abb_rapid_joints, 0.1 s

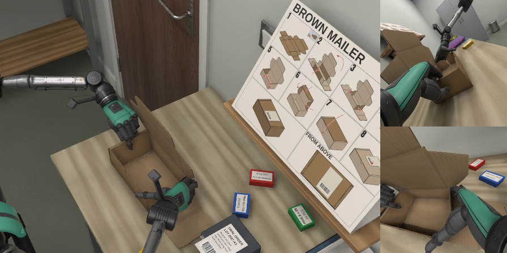R joints 74 62 -84 106 83 -25 60, 536 -99 850, -10 77 -63, 99 0 -16, 96, tips 22 -34 110, 20 126 111, 4 126 112, -12 121 113, -28 117 92. L joints 55 48 -55 86 -53 57 103, 522 96 850, 5 -51 -86, -9 86 -51, 3, tips 15 -35 123, 16 -62 125, 7 -45 64, -11 -43 57, -22 -42 52. Torso joints 210. Base. Camera 153 -888 2083, 34 57 -74, 85 -52 -1
T_ROB_R: MoveAbsJ [73.8,61.8,-84.0,105.8,83.0,-24.5,60.2], vmax, fine, tool0;
T_ROB_R: g_MoveTo 96.0;
T_ROB_R: Set_thumb [22.5,-33.7,110.0];
T_ROB_R: Set_index [20.4,126.1,110.7];
T_ROB_R: Set_middle [4.3,126.2,111.6];
T_ROB_R: Set_ring [-12.0,120.5,112.6];
T_ROB_R: Set_little [-28.4,117.1,92.3];
T_ROB_L: MoveAbsJ [55.5,48.5,-54.8,86.3,-52.8,56.7,103.0], vmax, fine, tool0;
T_ROB_L: g_MoveTo 3.3;
T_ROB_L: Set_thumb [14.9,-35.0,123.3];
T_ROB_L: Set_index [15.8,-62.0,125.4];
T_ROB_L: Set_middle [6.6,-44.6,63.6];
T_ROB_L: Set_ring [-10.5,-42.5,56.7];
T_ROB_L: Set_little [-22.0,-41.7,51.5];
Set_torso [210.4];
Set_base [0.0,0.0,0.0];

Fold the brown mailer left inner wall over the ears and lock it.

T_ROB_R: MoveAbsJ [73.1,61.4,-84.3,105.2,82.5,-23.3,59.5], vmax, fine, tool0;
T_ROB_R: Set_thumb [14.9,-31.6,111.0];
T_ROB_R: Set_index [21.4,124.0,111.2];
T_ROB_R: Set_middle [4.5,125.4,112.4];
T_ROB_R: Set_ring [-12.0,120.6,112.5];
T_ROB_L: MoveAbsJ [55.4,47.9,-54.8,85.7,-52.7,56.7,102.6], vmax, fine, tool0;
T_ROB_L: g_MoveTo 0.0;
T_ROB_L: Set_thumb [21.0,-75.0,100.5];
T_ROB_L: Set_index [23.7,-22.8,102.4];
T_ROB_L: Set_middle [6.6,-45.5,62.6];
T_ROB_L: Set_ring [-10.4,-43.0,56.5];
T_ROB_L: Set_little [-22.0,-41.7,50.5];
